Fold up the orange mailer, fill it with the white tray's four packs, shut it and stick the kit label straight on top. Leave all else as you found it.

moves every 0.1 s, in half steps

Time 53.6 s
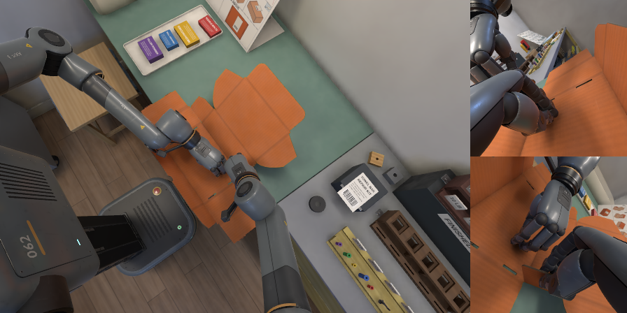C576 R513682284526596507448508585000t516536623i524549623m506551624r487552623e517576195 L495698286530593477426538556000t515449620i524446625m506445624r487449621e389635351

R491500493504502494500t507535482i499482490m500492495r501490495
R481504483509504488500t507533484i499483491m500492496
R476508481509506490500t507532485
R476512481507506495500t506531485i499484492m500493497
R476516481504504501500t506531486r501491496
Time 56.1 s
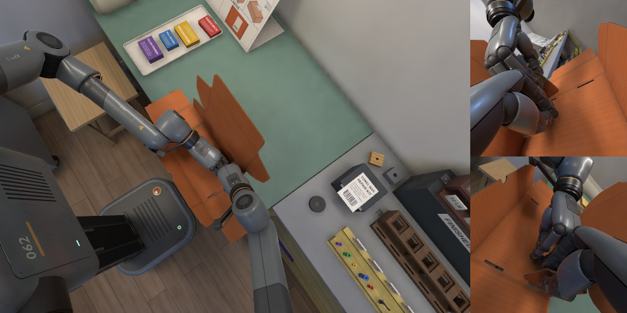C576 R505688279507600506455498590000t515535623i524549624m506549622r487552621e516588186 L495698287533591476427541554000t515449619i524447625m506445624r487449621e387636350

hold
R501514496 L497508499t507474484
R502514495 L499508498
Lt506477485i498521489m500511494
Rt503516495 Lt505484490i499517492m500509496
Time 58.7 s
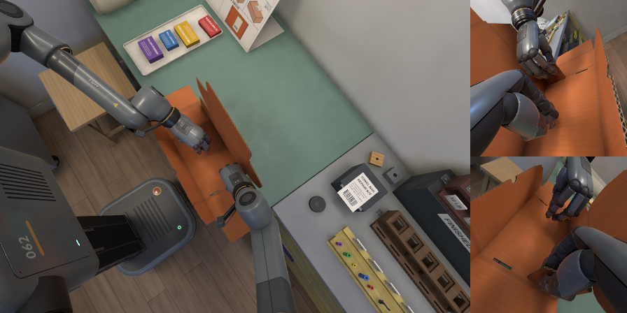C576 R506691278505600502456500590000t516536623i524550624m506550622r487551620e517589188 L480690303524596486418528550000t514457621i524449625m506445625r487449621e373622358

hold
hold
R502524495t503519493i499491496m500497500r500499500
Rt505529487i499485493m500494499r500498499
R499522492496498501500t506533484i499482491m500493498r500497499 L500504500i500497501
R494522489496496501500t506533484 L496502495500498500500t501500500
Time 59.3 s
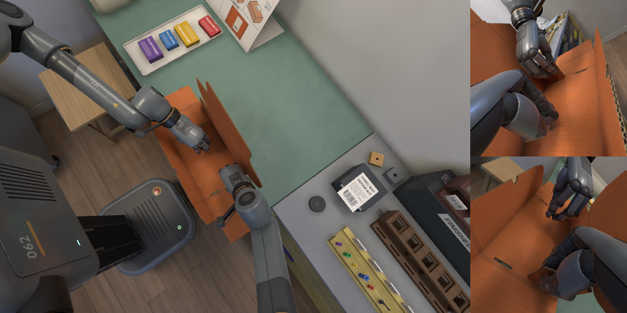C576 R505691278506600502456501590000t515536623i524549624m506550622r487551620e517588188 L480691303524596486418528550000t514458621i524450625m506446625r487449621e373622358

R487522488497494503500 L490502491500496500500
R481522483498492505500t506533484r500497499 L484502486500494500500i500499500
R481522482497492503500 L484502486500492500500
R486524484497494503500 L484502486501492502500
R491528488497496503500 L488500490
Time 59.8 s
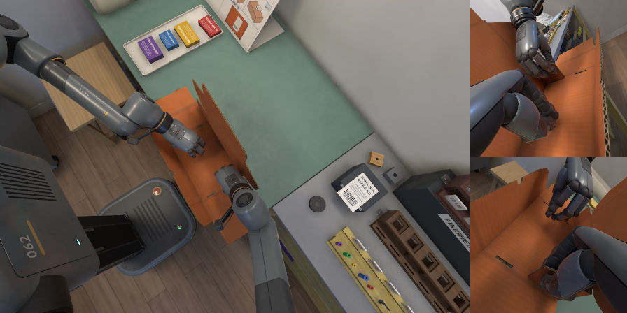C576 R503691276506600502451501587000t515536623i524550624m506549622r487550620e517588187 L475690299524596488415527545000t514458621i524450625m506446624r487449621e366628354

R494532489 L494500494500498500500
L499502498500498500500
hold
hold
L503502501
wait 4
L502500499
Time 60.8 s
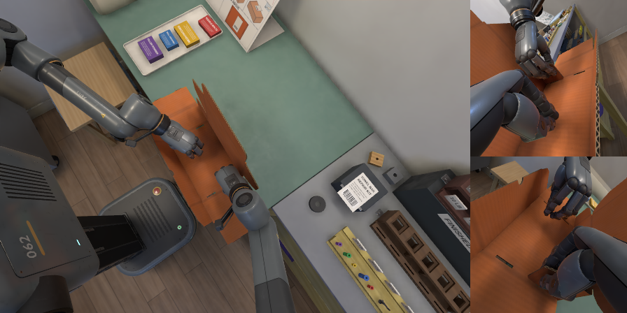C576 R503691276506600502451501587000t515536623i524550624m506549622r487550620e517588187 L474690299524596488415527544000t514459621i524450625m506446624r487449621e364629353

Li500497501
L503502501
hold
L500500511500502500500i500499500
L496496523497506499500
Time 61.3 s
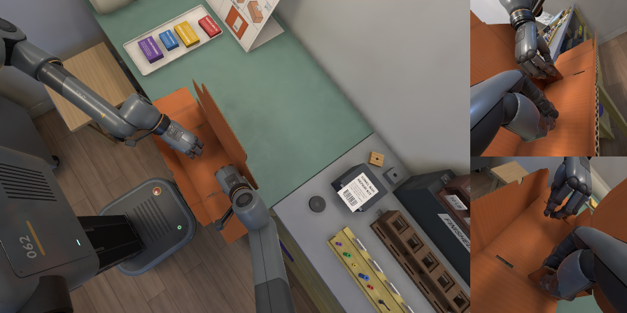C576 R503691276506600502451501587000t515536623i524550624m506549622r487550620e517588187 L474690299525596488415527545000t514458621i524448625m506446624r487449621e364628353

L488492543497510497500
L480488567496516495500i500499500
L476488575494518494500
L482490573493512492500
L486494567493510492500e542402523
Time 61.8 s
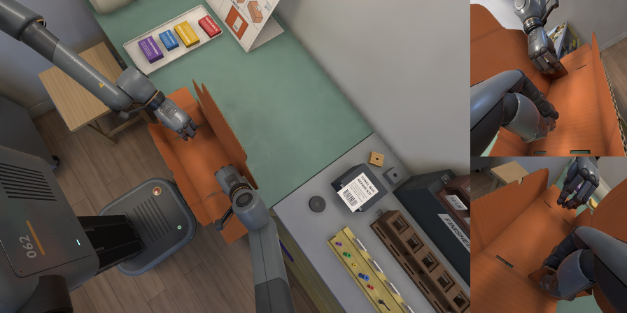C576 R503691276506600502451501587000t515536623i524550624m506549622r487550620e517588187 L469687315528594480423534554000t514459622i524450625m506446624r487449621e368601364

L482496568493510492500e530426513
L474502580487514488500e519460506
L468506593483516483500e516482503
L466508600481518482500e518506502
L472508598481518482500e524526502
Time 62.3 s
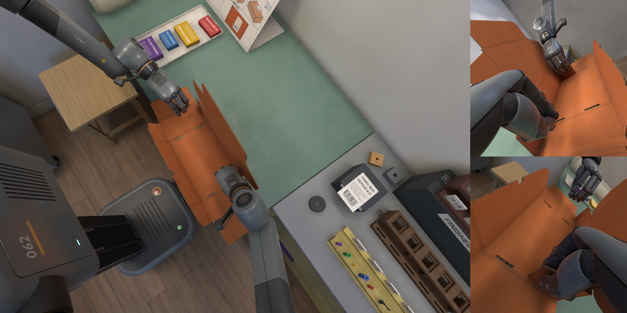C576 R503691276506600502451501587000t515536623i524550624m506549622r487550620e517588187 L461687338538586465436552557000t514459622i524450625m506446624r487449621e374591366

L488510590484516485500e537538502
L512510581484512486500e553550500
L545514567487510488500e570564494
L573516548490506491500e580568486
L585516524492504495500
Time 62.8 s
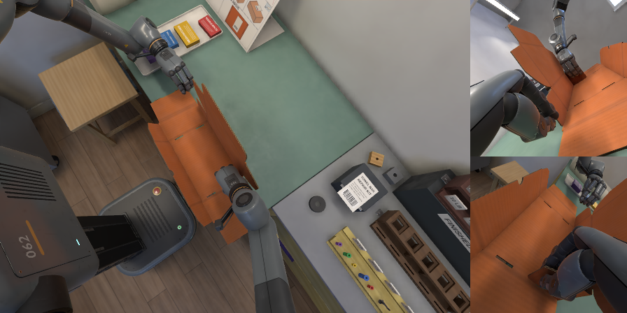C576 R503691276506600502451501587000t515536623i524550624m506549622r487550620e517588187 L468689358544575450451567556000t514459622i524450625m506446624r487449621e390605364

L585518501494502496500
L577520472497500497500
L565518455
L546514458
L530510470
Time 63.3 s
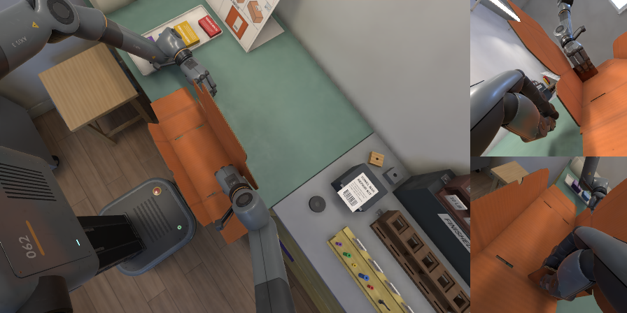C576 R503691276506600502451501587000t515536623i524550624m506549622r487550620e517588187 L486693350544572447453569554000t514459622i524450625m506446624r487449621e403615359

L514506486
hold
hold
hold
L488502496
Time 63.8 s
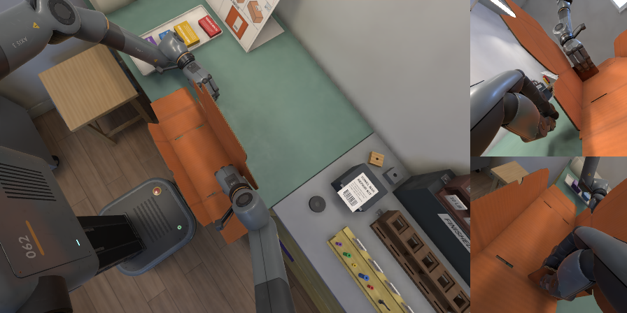C576 R503691276506600502451501587000t515536623i524550624m506549622r487550620e517588187 L487693348545572447453569554000t514459622i524450625m506446624r487449621e403615359

L468504488500502500500
L453504475e464474519
L446504458
L454504442
L466504429
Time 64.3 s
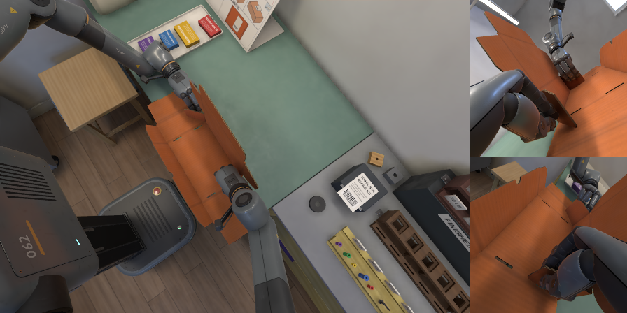C576 R502691276506600502450501587000t515536623i524549624m506549622r487550620e517588187 L474694338545572447453569555000t514459622i524451624m506446624r487449621e392609363

L481504424
L497504422i500497501
L517504424e504504499
L536506423e521512494
L548504444e530514494
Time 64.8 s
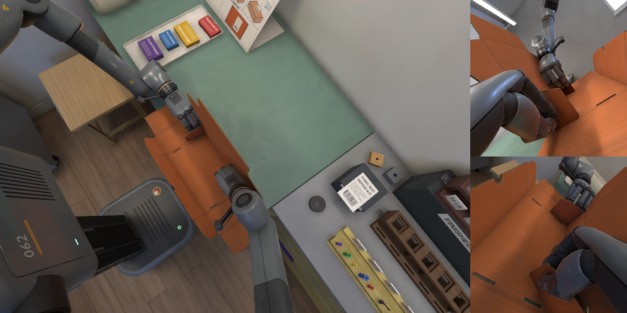C576 R503691276506600502451502587000t519534623i524552625m506544620r487548619e517588187 L475694320545572447453569554000t514462622i524451624m506453622r487449621e389608364

R493532492 L545504465
Rt503536483r500499500 L522506479t501497498m500493503
R487532498 L498506494
L481506518
L470502541i500497501m500493503
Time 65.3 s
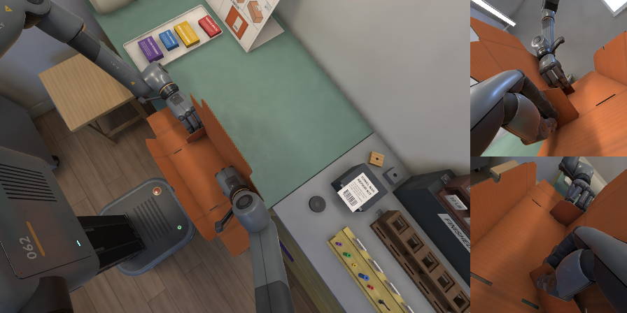C576 R503691275506600502451501587000t520535623i524552625m506544620r487547619e516588187 L474694321545572447454570555000t515461621i524449625m506448623r487449621e389609364

R491532499 L456494550
L447488541t502485495i499508497m500503499
L438486533500496500500t504473487i499516492m500508496
R499530492499498503500 L431486533497492499500t500508502i500498501m500502501e448470504
L431492544497490497500t500509502i500496501m500501501e456476501
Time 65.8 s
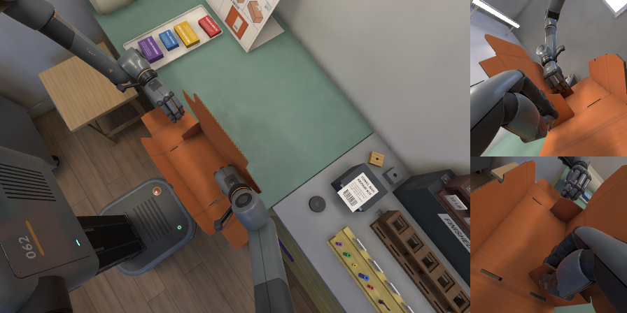C576 R502691276505600502451501587000t518536623i524551625m506547621r487546619e517588187 L456690332548571448452570552000t515458620i524449625m506448625r487449621e378602365

L437498555496488495500
L449502548497488497500t500504501
R499530492 L466504536497490497500t501502501i500498501
L487502517497496499500
Lt501500501i500498500
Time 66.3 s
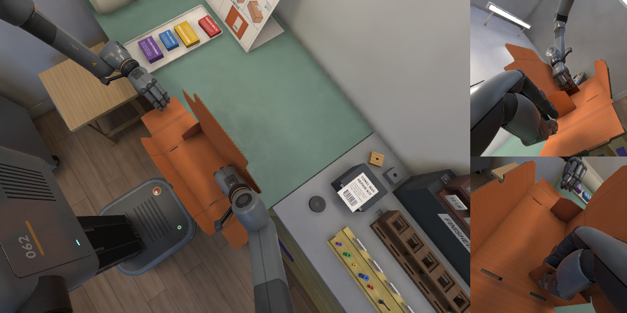C576 R502691276505600502450501587000t518536623i524551625m506547621r487546619e517588187 L446689341554568451450573547000t515465622i524448625m506448625r487449621e369600364

Lt501501500i500501499m500501499
Lt503486494i499510495m500505497
Lt504472487i499517492m500509495
Lt505468483i498519490m500510495
Lt504477489i499515493m500506497
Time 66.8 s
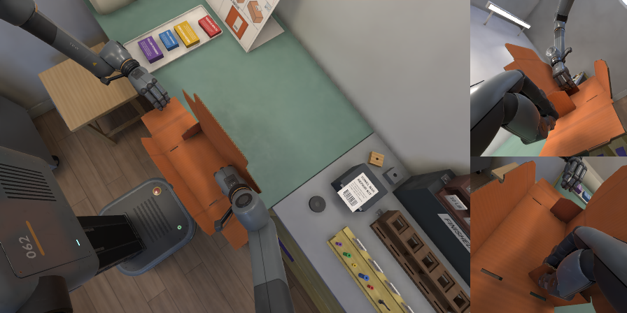C576 R502691276505600502450501587000t518536623i524551625m506547621r487546619e516588187 L446690341554568451450573547000t515457620i524451624m506452623r487449621e370599365

L505504502t503486494i499510495m500504498
Lt502494497i500506497m500502499
Lt501501500i500501499m500499500
Lt500507501i500498501m500498501
Lm500498501
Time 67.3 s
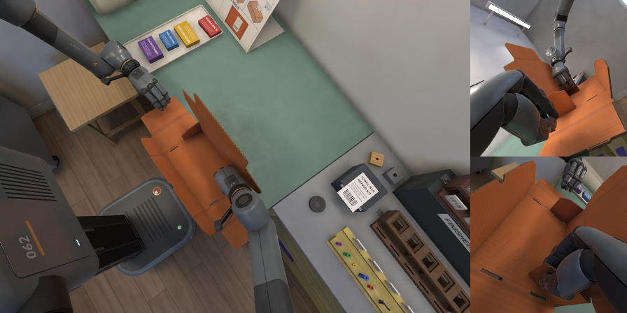C576 R502691276505600502450501587000t518536623i524551625m506547621r487546619e516588187 L446690341554568451450573547000t516462621i524449624m506450624r487449621e370600365

R500532494t503527488i499483492m500497499 L497502497500498500500t500505501
R500534494t502523491i499486494m500499500r500501501 L487502488500494500500t501498500i500502499m500501500
R499536492496502501500t501519493i499488495 L471502472497490499500t502488496i499508496m500504498
R499540492496506501500t501517494i499489496m500500501 L451504454497486497500t502484495i499509496m500505498
R499544492499506503500t501515495i499490496m500501501 L440506445497480497500t502489496i499506497m500503498
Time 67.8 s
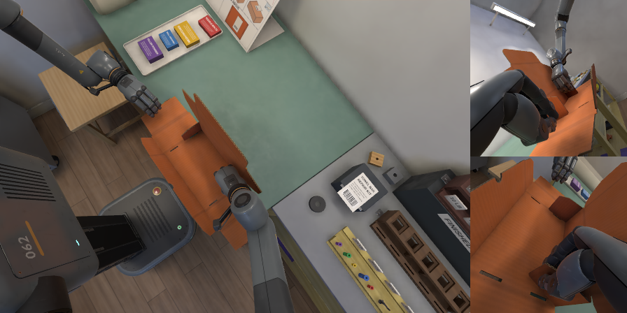C576 R502691276505600502453501588000t518536623i524551625m506547621r487547620e517588188 L437690333559567455447574541000t516460620i524451623m506451624r487449621e363598363

R499548492499506503500t501514495i499491496 L435506438497478497500t501498500i500502500m500501500
R500552489497508503500t501514496i499492497 L436506436497480497500t500505502i500498501m500498501e461492486
R500556489496508501500t501513496m500501501 L440506434496482495500e468496488
R508504504498500501500t501513497i499493498 L508502504500500500500m500499500
R506498506501498502500 L536500534501508504500t501501500i500501500
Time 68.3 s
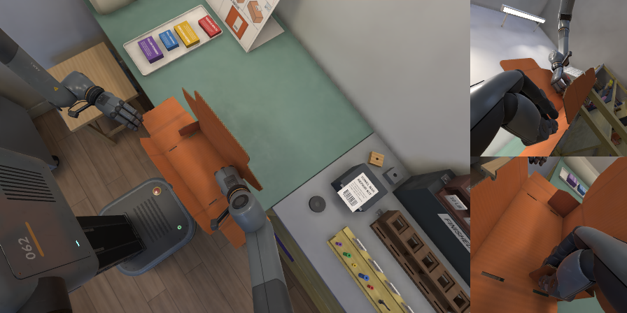C576 R503691277506600502457501590000t517536623i524551625m506551624r487549621e517587188 L428690324566565462445576534000t516464622i524449624m506450624r487449621e354597360

Rm500498499
Rr500498499
Lt500499500
Li500501499
Lt501493499i500504498m500502499
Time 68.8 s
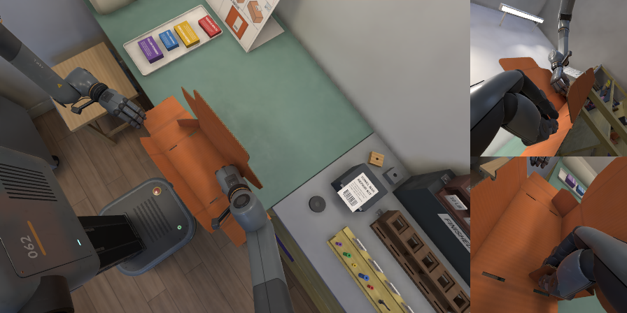C576 R503692277505600502458500591000t517536623i524551625m506550624r487549620e517588188 L428690325565565461444576534000t516464622i524451624m506450624r487449621e355596361

Rt502511497i499493497 Lt502490498i500506498m500503499
Rt503520492i499488494m500495497r500498499 L496504495500498500500t502483494i499510496m500505498
R501506497t504528488i499484492m500492496r500497498 L484504485499496498500t501492497i500506497m500502499
R501510497t504529487i499484492 L470504470497490497500t500501500i500501499m500499500
R499512498i499483492m500492496 L456508456497486497500t501503501i500499500
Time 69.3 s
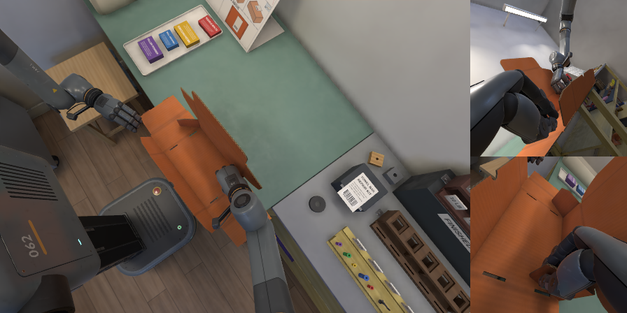C576 R503692277505600502458500591000t517537623i524551624m506550623r487548620e517588187 L424691320568564464444577530000t516461622i524450624m506451624r487449621e353597360

R499514498 L455512446499486496500
R499518498r500498499 L464516441499488496500
R501520497 L479518448497492497500t501495498i500504498m500501499
R501520497t504529487m500494497r500499500 L493516464t502483493i499511495m500504498e508526499
L501512480t504474488i499516492m500507496
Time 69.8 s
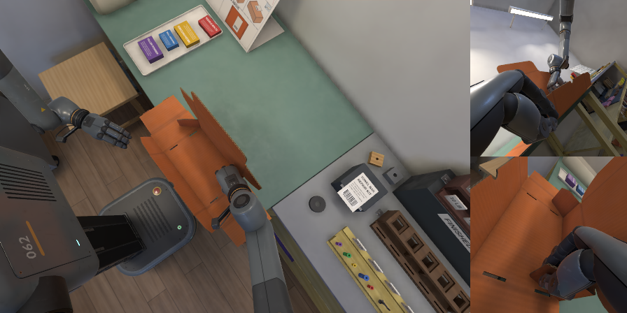C576 R503692277505600503458500591000t517537623i524550624m506549623r487548620e517589188 L417695307572561468444579524000t516460621i524451624m506452623r487449621e351603358

Lt503483493i499511495m500504498
Lt502493497i500506498m500501500
Lt501501500i500501500m500499501
Lt500505501i500499500m500498501
Li500499500
hold
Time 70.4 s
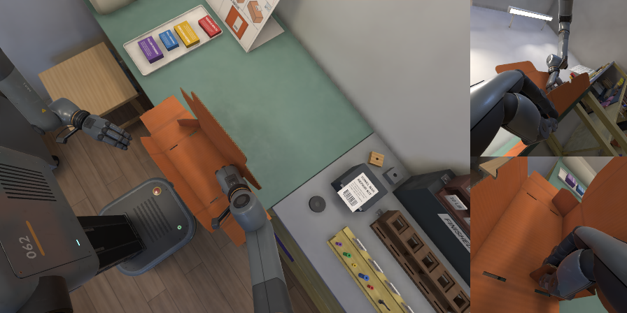C576 R503693277505600503458500591000t517537623i524550624m506550623r487548620e517589188 L417695307572561468444579524000t516463622i524450624m506450624r487449621e351604358

L503500501t501495499i500503499m500501500
Lt502483494i499510496m500505498
Lt504474489i499516493m500508496
Lt503480491i499513494m500506497
Lt502490495i499508496m500503498
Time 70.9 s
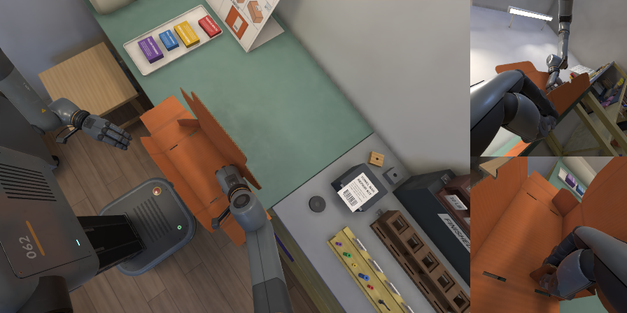C576 R503693277505600503458500591000t517537623i524550624m506549623r487548620e517589188 L417695307572561468444579524000t516459621i524451624m506451624r487449621e351604358

R501522497 Lt501498499i500503499m500501500
R501526497 Lt500506501i500498500m500498500
R501530497 Li500498501m500498501
L503500503t500504501
Lt501496499i500503499m500501500
Lt502484494i499511495m500505497
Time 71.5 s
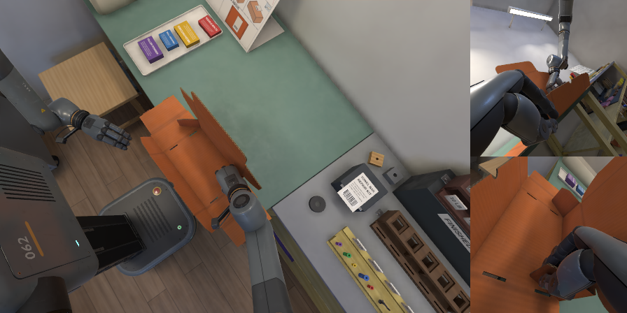C576 R503693277506600503458500591000t517537623i524550624m506549623r487548620e517589188 L416695307572561468444579524000t516462621i524450624m506450624r487449621e351603358

Lt504474488i499516492m500508495
L506500500t503481492i499512495m500506497
L519500487500498500500t502491497i499506497m500503499
L534502475t501500500i500502499m500501500
L547502470t501507502i500498501m500498501
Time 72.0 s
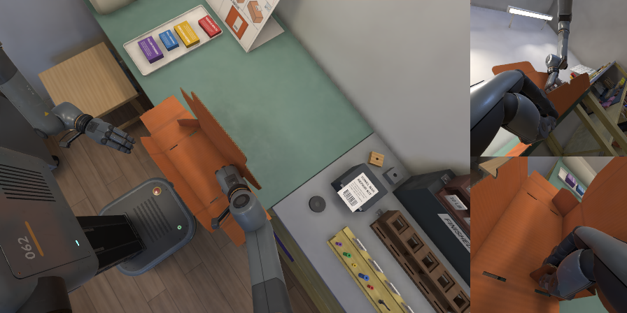C576 R503693277506600503458500591000t517537623i524550624m506549623r487548620e517589188 L421695303573561469444579524000t516460621i524450624m506451624r487449621e352605358

L556502480t500506501
L562500514m500499500
L563500545501502502500t501494498i500505498m500502499
L567500556501506504500t503479491i499513493m500506496e531490514
L575500554502512506500t505467483i498520489m500510494e540492515
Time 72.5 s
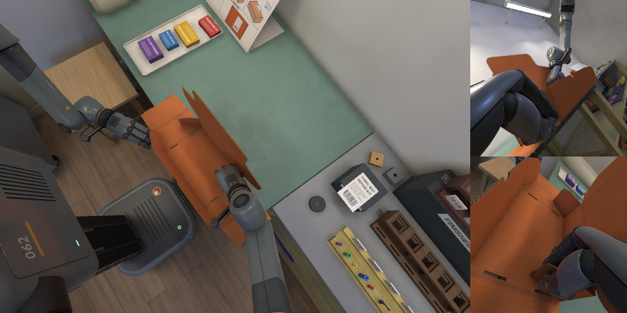C576 R503693277506600503458500591000t517537623i524550624m506549623r487548620e517589188 L437695309571562467444578527000t516459620i524452623m506452623r487449621e358607360

L583496540503520508500t504474487i499516492m500508496e546494515
L587494524505526509500t503483493i499511495m500505498e550492516
L584490497506528511500t502492497i499507497m500503499r500499500e554494514
L575490473506526511500t501499499i500503499m500501500e553498511
L554496449505520507500t500507501i500498501m500498501e544508505
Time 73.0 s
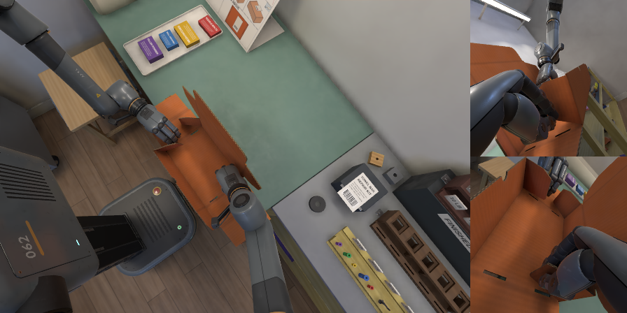C576 R503693278506600503458500591000t517537623i524550624m506549623r487548620e517589188 L458693308556569455446572544000t515459620i524451624m506451624r487449621e372606364

L532504435504512505500t500507501i500497501m500498501
L512508440
L500508460t501495499i500502499m500501499
L502504493t503479492i499512494m500506496
L503502526t505467484i498519490m500510494
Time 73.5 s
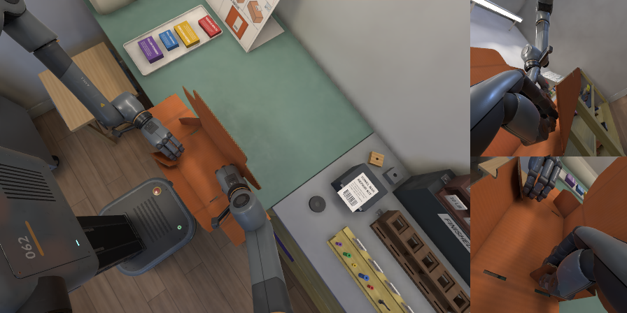C576 R503693277506600503458500591000t517537623i524550624m506549623r487548620e517589188 L460694299553571454447571547000t515459620i524451623m506451623r487449621e375610363

L498502554t504475487i499516491m500508495
L486500567t504484493i499511495m500505498
L466496565501504504500t503493496i499506497m500503498
L448496561503506509500t501500500i500502500m500501500e479452506
L439492560509508518500t500508502i500498501m500499501e476442504
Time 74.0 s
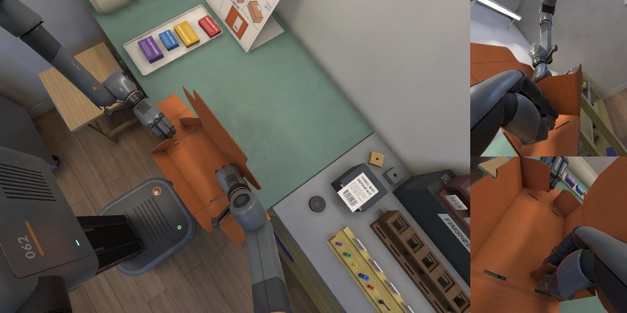C576 R503693278506600503458500591000t517537623i524550624m506549623r487548620e517589188 L450693315549574454445567550000t515459620i524450624m506450624r487449621e372601365

L434490560511512524500t500508502i500497501m500498501e475436503
L437490555511514526500e469444496
L446490549511514526500t501495498i500504498m500502499e463458492
L459494538509510520500t503479492i499513494m500507497e474472492
L475498526507506512500t505467484i498520489m500510494e481486494
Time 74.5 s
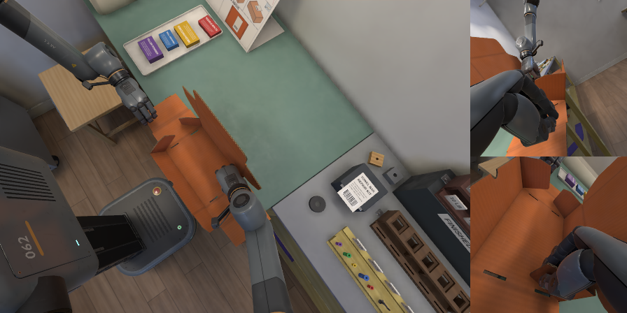C576 R503693277506600503458500591000t517537623i524550624m506549623r487548620e517589188 L434691328528587459439549562000t515458619i524451623m506451624r487449621e363587364

L492500513502504506500t504475488i499516492m500508496
Lt503485493i499511495m500505497
Lt502493496i499506497m500503498
Lt501501499i500502499m500501499
Lt500508502i500498501m500498501
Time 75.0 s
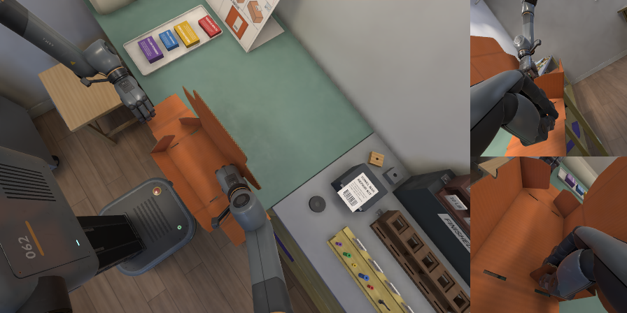C576 R503693277506600503458500591000t517537623i524551624m506549623r487548620e517589188 L433690329526587459439548563000t515459619i524450624m506450624r487449621e362587363

L503502501501500502500t500508502i500497501
L504502501i500498501
Lt501495499i500504499m500502499
Lt503479492i499513494m500507496
Lt505468484i498520489m500510494
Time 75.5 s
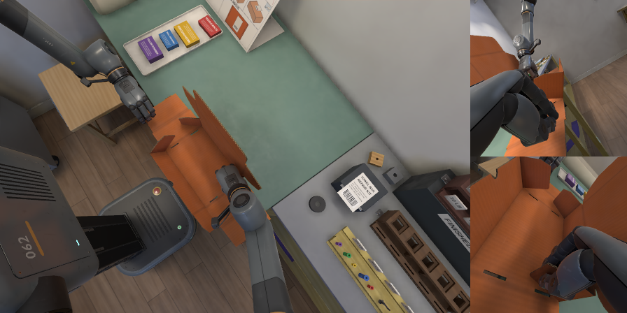C576 R503693277506600503458500591000t517537623i524550624m506549623r487548620e517589188 L433690329525588459439547564000t515458619i524452623m506451623r487449621e362587363

Lt504475488i499516492m500508496
Lt504485493i499511495m500505497
R500526494t504530486i499482491m500493497r500498499 L517502507497498497500t503493497i500506498m500503499
R500524494t504531485 L536504512494496489500t501500500i500502500m500501500
R501520496 L563508520489492483500t500508502i500498501m500498501
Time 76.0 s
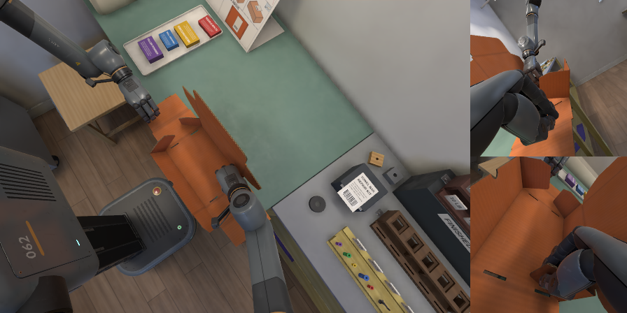C576 R503693277506600503458500591000t516537623i524551624m506549623r487548619e517589188 L438691331531585457440553561000t515458619i524450625m506450624r487449621e364589364

R501516496 L586510526487488477500t500508502i500497501
R501516496 L596512525486488473500
L599512520487488475500t501496499i500503499m500502499
L585510499491492482500t503482494i499512495m500506497
L571510472497496491500t505472487i499518491m500509495
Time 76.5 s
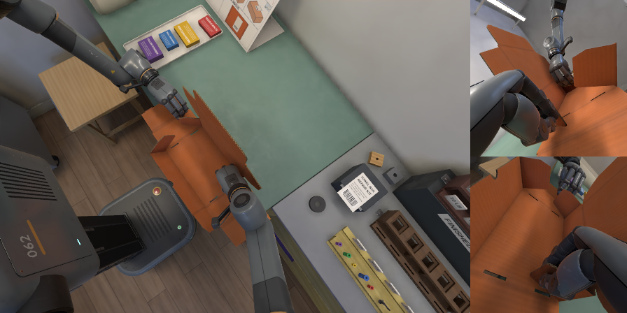C576 R503692277505600503458500591000t516537623i524551625m506550623r487548619e517589188 L461693334550572452448570549000t516460620i524451624m506450624r487449621e376604365

L548508444499498496500t503479491i499513493m500506497e525518497
L521504422t502489495i499508496m500504498
L509502424t502498499i500503499m500501500
L509502437t501505501i500498501m500499500
R497522497 L515500454t500507502i500496502m500497502
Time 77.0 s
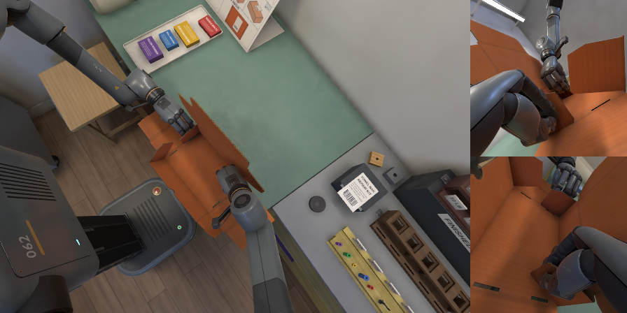C576 R503692277506600503458500591000t517537623i524551625m506548623r488545618e517589188 L467693317552571452448571548000t516461620i524451624m506454622r487449621e379608364

R497530497 L522500467t500506501m500495502
R494532500 L535502466
L547502466i500499500
L549502472t500495499i500505498m500496502
L546498481t501482493i499512494m500499500
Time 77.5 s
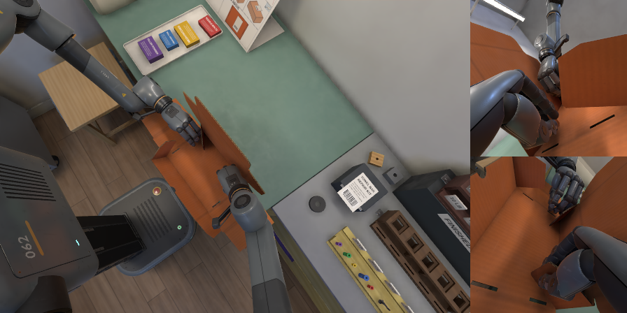C576 R504693278506600504459499591000t517536623i524552625m506547622r488544618e516590187 L476693310553570452448571547000t516463620i524451624m506450624r487452620e382612363

R492524495 L519502500t504472487i499517491m500507496
R494516494 L481502513t503479491i499512494m500506497
R494512494 L457500533t502490496i499507497m500503499e477478506
R492512496 L446500556t502498499i500502499m500501500e473468508
L441496566501500502500t501506502i500498501m500499501e469466507
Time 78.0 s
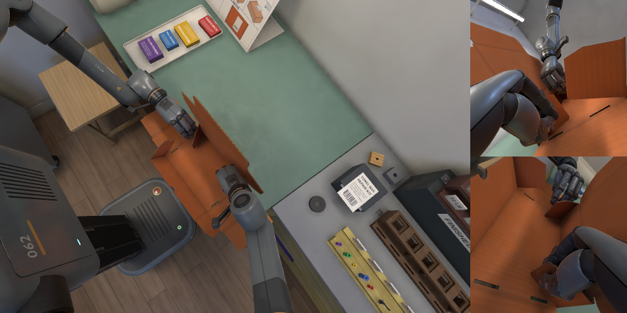C576 R503693277506600503458500591000t517537623i524552625m506547623r487546619e517589188 L468693318552571452448571548000t515459619i524451624m506450624r487449621e379608364

R499512496 L433492567t500508502i500497501m500498501e462462505
L425490553503504509500
L419492536509510518500t501497499i500503499m500501499
R499514496 L418494521513514523500t503482494i499511495m500506497
R499518496 L419496512514516527500t505472488i499517492m500509495
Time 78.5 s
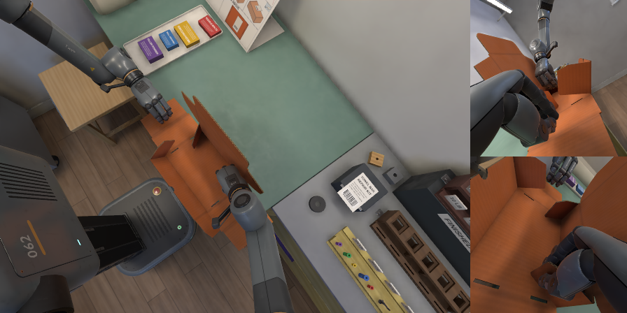C576 R503693277505600503458500591000t517537623i524552625m506548623r487546619e517589188 L445691330538581455443559557000t515459619i524452624m506451624r487449621e368595365

R499522496 L429498509513514525500t503479491i499512493m500506496
R499524496 L447500506509512520500t502489495i499508496m500503498
R499526496 L470502505505508513500t502498499i500503499m500501500
L491502505t501506502i500499501m500499501
Lt500508502i500498501m500499501
